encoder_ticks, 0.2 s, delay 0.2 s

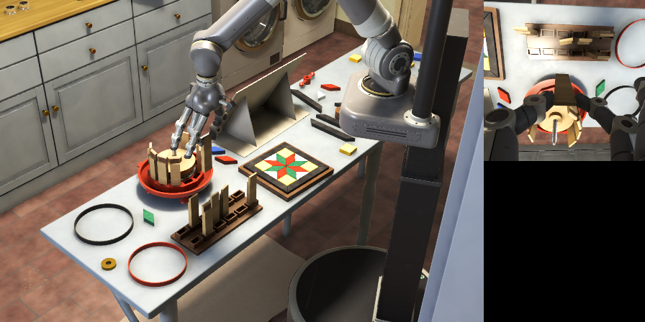R joints -41 30 -15 106 -1 52 -57, 529 265 1058, 2 4 -100, 46 88 5, 25, tips 0 -25 176, 30 102 173, 0 23 178, -30 100 174. Torso joints 875. Base. Camera -12 1821 2147, 22 -78 -58, -96 -27 1
1587,2384,1881,3250,2036,2634,1401,25,0,-25,176,30,102,173,0,23,178,-30,100,174,875,0,0,2048

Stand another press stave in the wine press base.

1670,2404,1863,3120,1988,2773,1325,11,0,-10,170,30,98,175,0,0,168,-30,96,176,875,0,0,2048
